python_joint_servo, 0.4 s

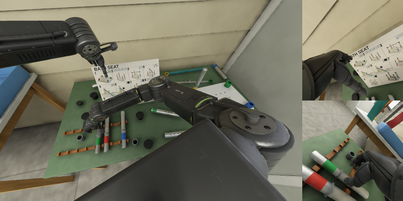R joints 65 7 -97 84 57 -42 14, 438 156 72, 0 0 -100, 31 95 0, 36, tips 13 15 104, 17 64 105, 3 64 105, -11 64 102, -23 66 92. L joints 115 12 -109 90 77 -69 83, 568 -30 343, 0 0 -100, -100 0 0, 81, tips 13 10 103, 18 -89 104, 3 -90 105, -11 -90 102, -24 -88 86. Torso joints 653. Base. Camera 117 -35 651, 49 -28 -82, -49 -87 0
right.servo_j([1.132, 0.114, -1.686, 1.467, 0.989, -0.741, 0.245])
right.gripper.move(0.036)
right.move_thumb(0.013, 0.015, 0.104)
right.move_index(0.017, 0.064, 0.105)
right.move_middle(0.003, 0.064, 0.105)
right.move_ring(-0.011, 0.064, 0.102)
right.move_little(-0.023, 0.066, 0.092)
left.servo_j([2.004, 0.207, -1.902, 1.575, 1.345, -1.206, 1.445])
left.gripper.move(0.081)
left.move_thumb(0.013, 0.010, 0.103)
left.move_index(0.018, -0.089, 0.104)
left.move_middle(0.003, -0.090, 0.105)
left.move_ring(-0.011, -0.090, 0.102)
left.move_little(-0.024, -0.088, 0.086)
torso.move(0.653)
base.move(0.000, 0.000, 0.000)

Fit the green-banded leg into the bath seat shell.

right.servo_j([1.089, 0.106, -1.704, 1.409, 0.975, -0.693, 0.212])
